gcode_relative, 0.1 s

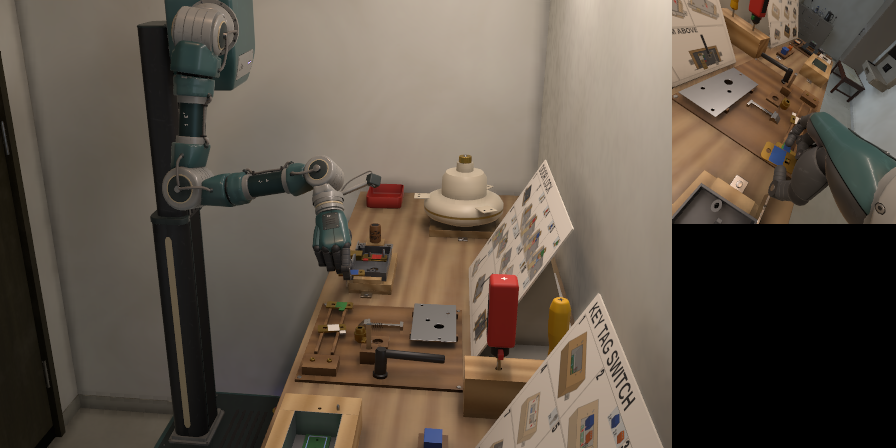R 413 -391 59, 19 -2 -98, 12 -99 4, 18, tips 17 24 106, 17 69 108, 6 45 64, -10 43 57, -22 42 52. Base. Camera 611 -1783 693, -15 93 -35, 99 15 -2

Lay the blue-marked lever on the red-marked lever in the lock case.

G91 G1 X3.7 Y22.5 Z2.1 A0.0 B-0.1 C-0.9 S3.2
